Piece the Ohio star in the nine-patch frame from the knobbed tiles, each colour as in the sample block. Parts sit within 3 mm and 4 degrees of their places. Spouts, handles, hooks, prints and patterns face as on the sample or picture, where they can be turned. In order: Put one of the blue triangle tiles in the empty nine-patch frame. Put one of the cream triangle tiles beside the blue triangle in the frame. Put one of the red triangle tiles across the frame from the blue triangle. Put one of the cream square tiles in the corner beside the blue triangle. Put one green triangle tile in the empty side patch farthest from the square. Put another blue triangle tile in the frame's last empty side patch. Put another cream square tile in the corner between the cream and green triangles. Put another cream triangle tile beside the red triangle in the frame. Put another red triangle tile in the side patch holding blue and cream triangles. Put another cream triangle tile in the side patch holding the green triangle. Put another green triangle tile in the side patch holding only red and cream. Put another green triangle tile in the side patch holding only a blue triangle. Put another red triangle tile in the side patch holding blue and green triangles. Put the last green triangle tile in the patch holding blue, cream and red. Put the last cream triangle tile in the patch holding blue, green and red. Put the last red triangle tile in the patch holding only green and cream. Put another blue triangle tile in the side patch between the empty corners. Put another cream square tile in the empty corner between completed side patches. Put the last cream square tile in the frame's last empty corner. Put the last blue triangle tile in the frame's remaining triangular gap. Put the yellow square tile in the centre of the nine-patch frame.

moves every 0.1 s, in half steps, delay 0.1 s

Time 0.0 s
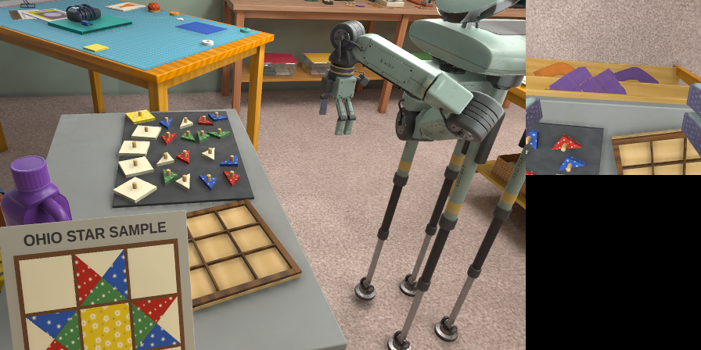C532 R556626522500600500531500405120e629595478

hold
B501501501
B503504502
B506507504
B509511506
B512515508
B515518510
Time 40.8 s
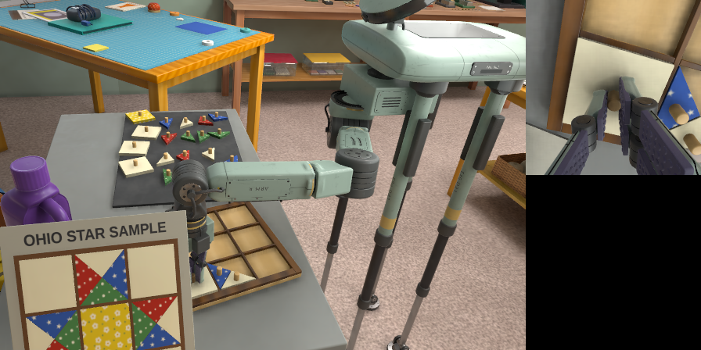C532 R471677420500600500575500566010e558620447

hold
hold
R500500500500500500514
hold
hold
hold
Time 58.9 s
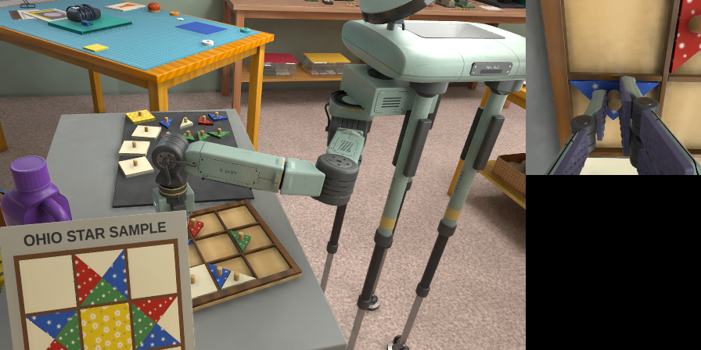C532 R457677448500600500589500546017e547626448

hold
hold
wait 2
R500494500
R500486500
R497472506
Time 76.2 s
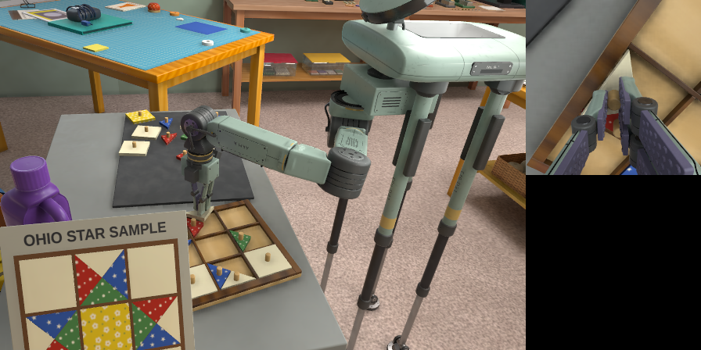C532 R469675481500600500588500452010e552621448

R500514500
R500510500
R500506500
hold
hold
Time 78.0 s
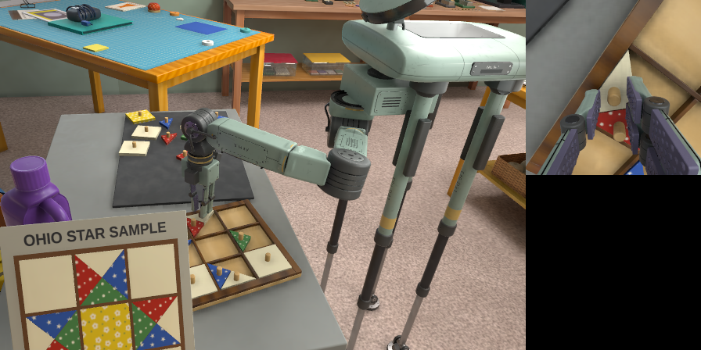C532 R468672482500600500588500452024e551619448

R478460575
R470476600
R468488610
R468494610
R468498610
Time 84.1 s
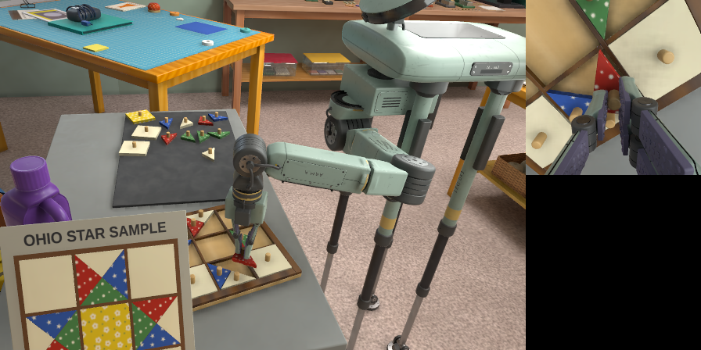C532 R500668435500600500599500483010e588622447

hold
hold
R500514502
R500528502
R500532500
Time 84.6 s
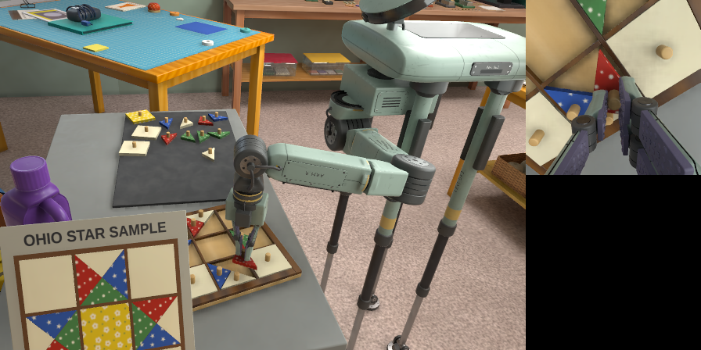C532 R500670434500600500599500483010e588623447

R500526500
R500520500
R500518500
R500516500
R500512500
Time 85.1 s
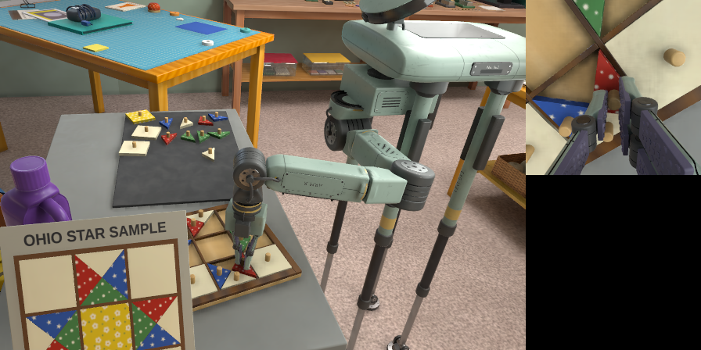C532 R500676434500600500599500483010e589626447

hold
hold
R500502500500498500514
hold
R500500500500500500500
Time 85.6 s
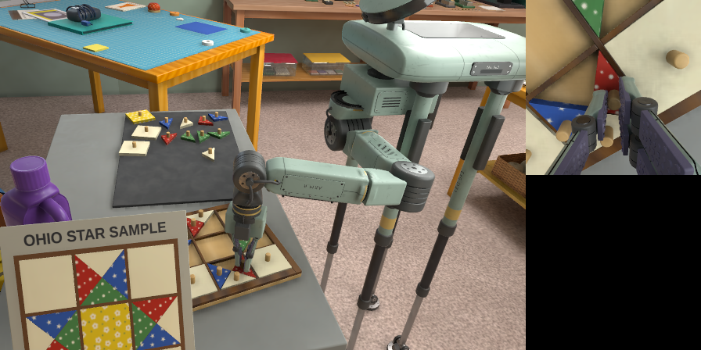C532 R500677434500600500599500484014e589626447

hold
hold
hold
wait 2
R498494500
R498486500
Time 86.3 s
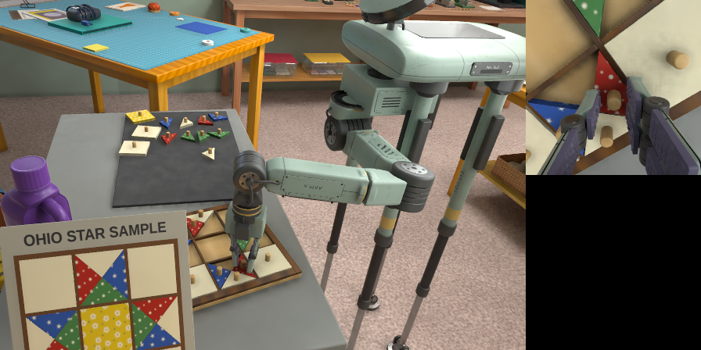C532 R500677434500600500599500484024e589626447

R499474506
R497458518
R491454541
R481462574500502500500
R477476595500504500500
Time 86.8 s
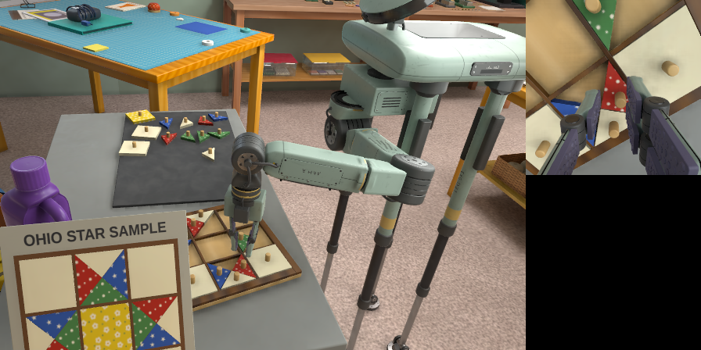C532 R497667443500600500599500483024e587621447

R473486603
R473492607502504500500
R473496607502504500500
R475498607502504498500
R475498605500504498500
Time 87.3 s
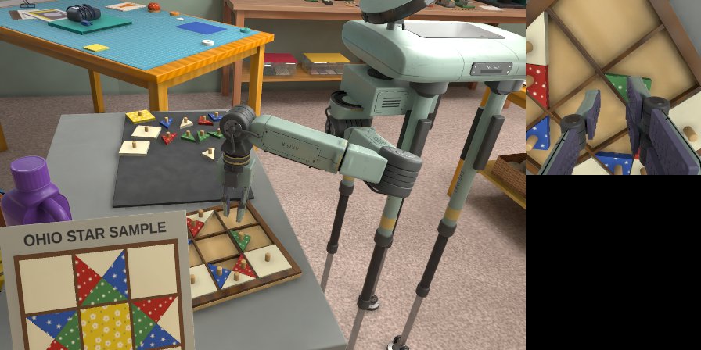C532 R490665471500600500598500480024e576616447

R473500607502504500500
R473500605502504500500
R473500603502504500500
R473500603
R473502605502504500500
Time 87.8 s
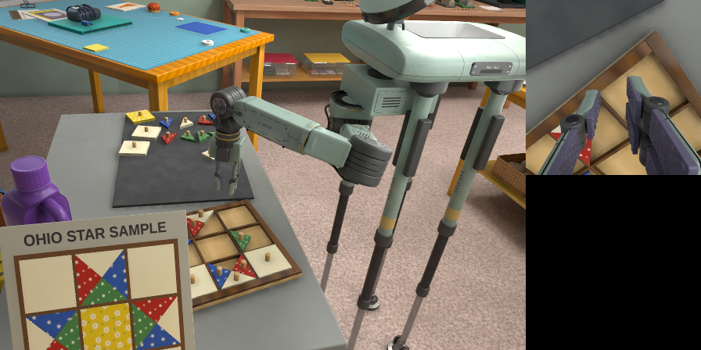C532 R483665500500600500597500476024e558611449

R475502605500504500500
R475502603500504500500
R473502603502504500500
R473502605502504502500
R473504605502504502500
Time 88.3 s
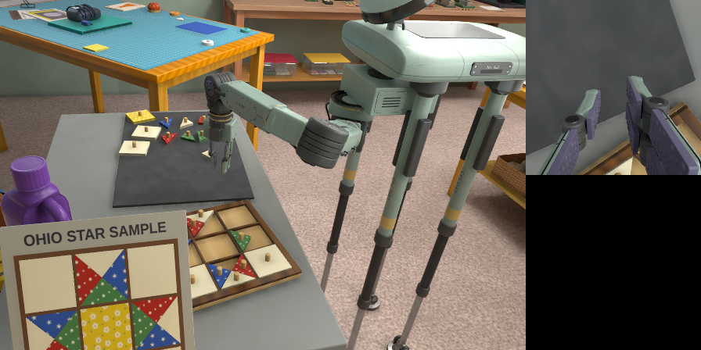C532 R476665528500600500596500473024e534606459

R473506603502504500500e406514550
R473508605502504500500e405522556
R473510603500504500500e416510562
R475512603500504500500
R477512595502504502500
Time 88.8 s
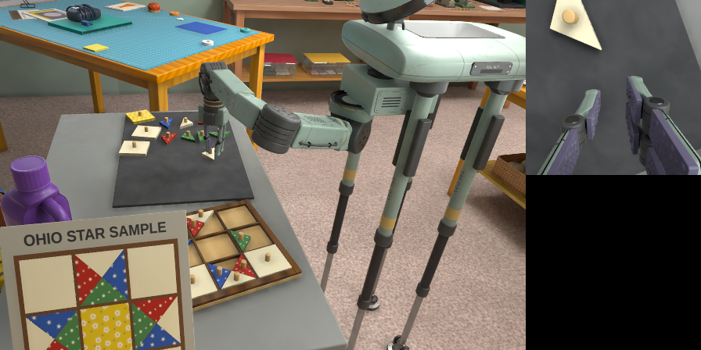C532 R469668556501600499595499469024e509608476

R480510580502504502500
R485508560
R491506541502502500500
R494504521
hold
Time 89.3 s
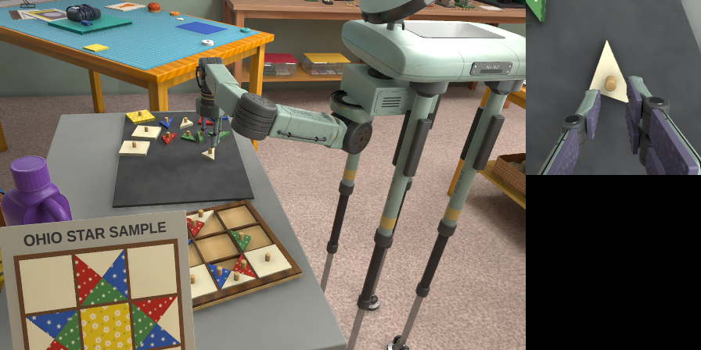C532 R466670571500600500594500467024e500608487

R500500502
hold
hold
R500514500
R498528502
R498536502
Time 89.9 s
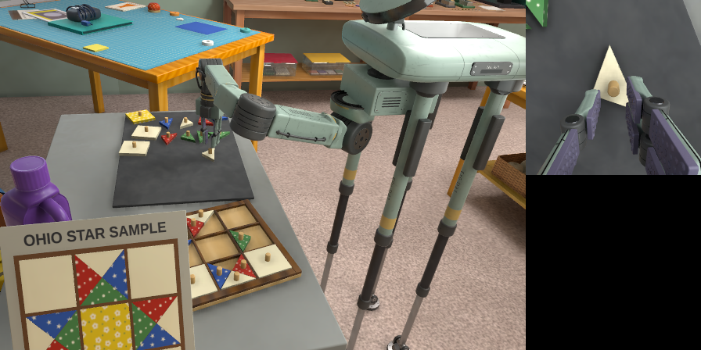C532 R465673571500600500594500467024e499610487

R500534500500500500476
R502524500
R500514500
hold
hold
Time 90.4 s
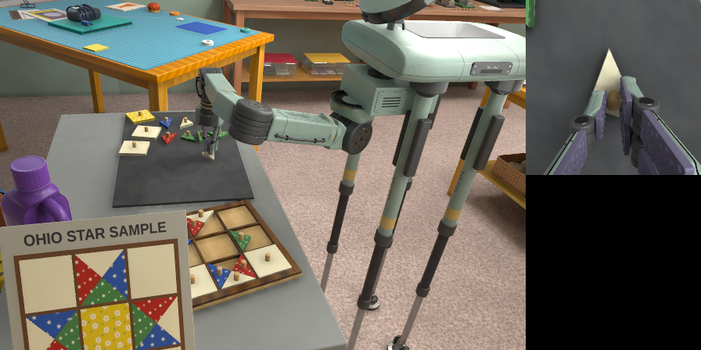C532 R465678571500600500594500467012e499612487

hold
hold
hold
R498494500
R500482498
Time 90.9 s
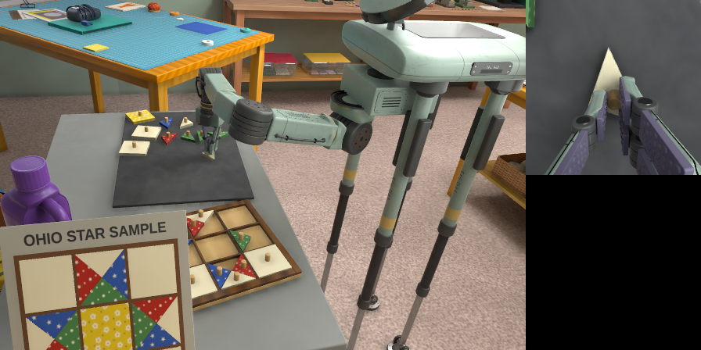C532 R465678571500600500594500467010e499612487

R504464489
R511454474
R524456445500496500500
R535468421498494500500
R541478406498492500500
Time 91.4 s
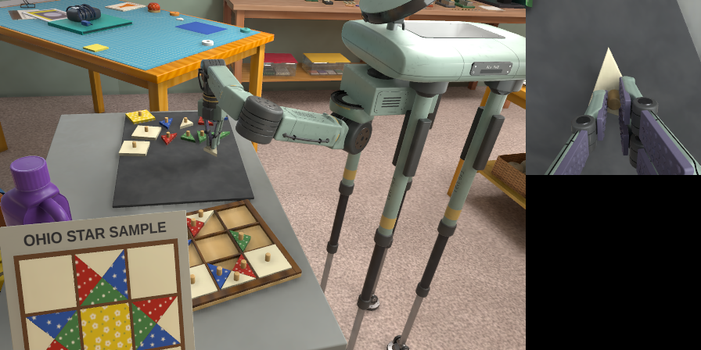C532 R470668561499600500595501469010e507608478

R542486402500490500500
R541494406500490498500
R542498404498490498500
R540500404498490498500
R542500402498490498500
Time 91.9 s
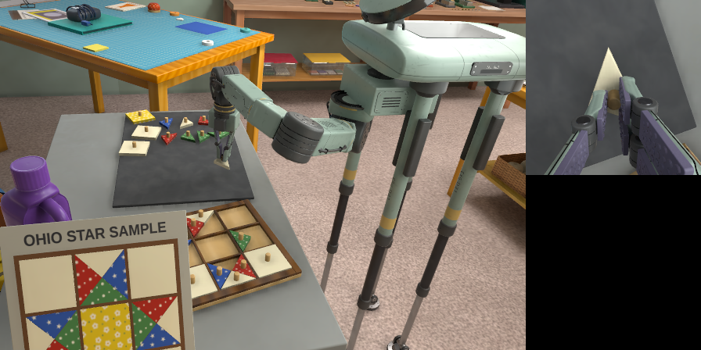C532 R481666535499600500598501478010e531609459

R542500404500490500500
R542500404500490500500
R542500404498492498500
R540502404498492498500
R539502405498490500500
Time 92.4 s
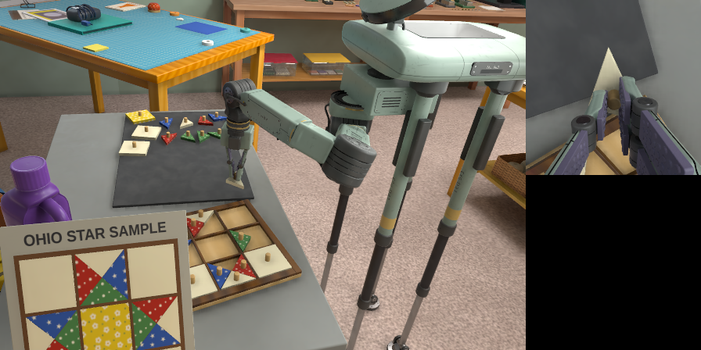C532 R492666509500600500599500486010e559615448

R541502406500490500500
R542502404498490500500
R539504405498490498500
R542506404498490498500e590500510
R539506407500490500500e590482518
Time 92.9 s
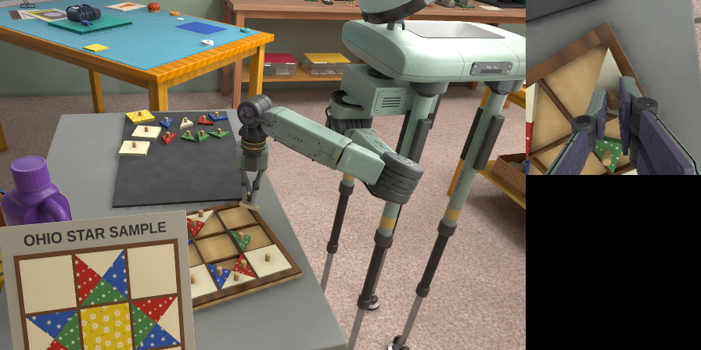C532 R504667483500600500600500496010e585621447

R535504417500490500500e572490517
R528504434498492500500e551504511
R519504453498492500500
R511502472498494500500
R506500487
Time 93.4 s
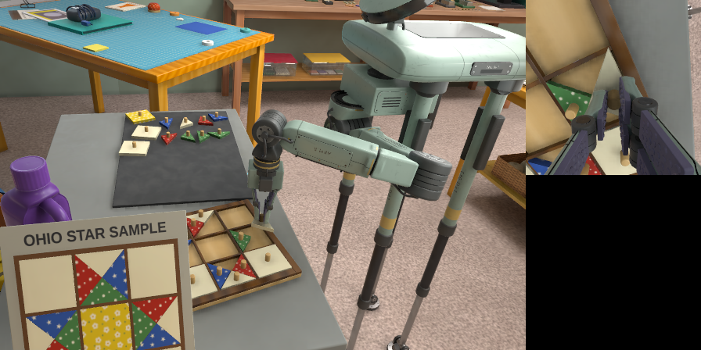C532 R510668467500600500600500503010e598620450

hold
R500500500
hold
R500502500
R500514500500502500500
R498526500500504500500
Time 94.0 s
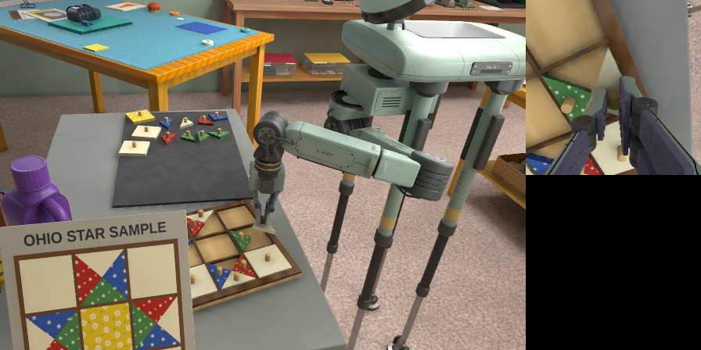C532 R511669466500600500600500503010e598621450

R498528498
R500526500
R500522500
R500520500
R500514500
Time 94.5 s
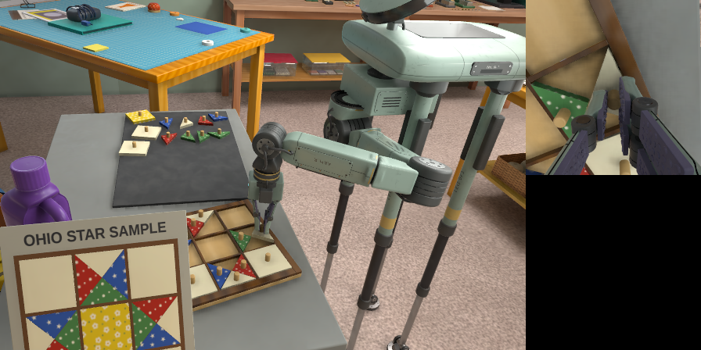C532 R510676466500600500600500502010e599624449

R502510500
hold
R500502500
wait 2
R500502500500500500514
hold
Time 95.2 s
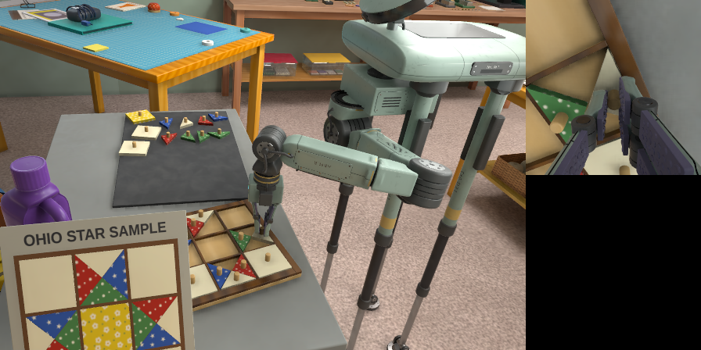C532 R511677466500600500600500502010e599625449

R500500500
hold
hold
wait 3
R500494500
R500486500
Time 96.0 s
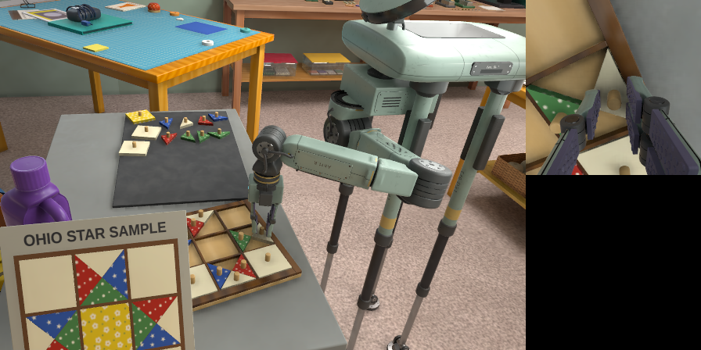C532 R511677466500600500600500502024e599625449

R497472506
R493456519
R482452543
R468464576
R460478596
